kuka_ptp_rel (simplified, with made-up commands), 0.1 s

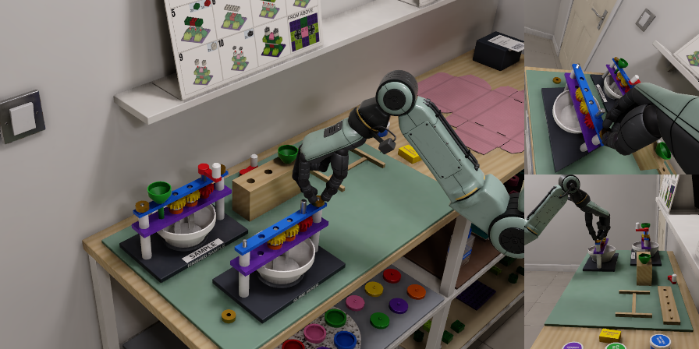R joints -4 8 127 11 -99 -12, 548 93 177, 0 1 -100, 93 37 1, 7, tips 19 43 149, 30 69 150, 8 69 149, -13 48 80. Torso joints 724. Base. Camera 115 1134 1000, 39 -72 -57, -87 -49 3

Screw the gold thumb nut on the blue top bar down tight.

GRIP(7.0)
SET_middle({middle_x 0.3, middle_y 0.2, middle_z 1.8})
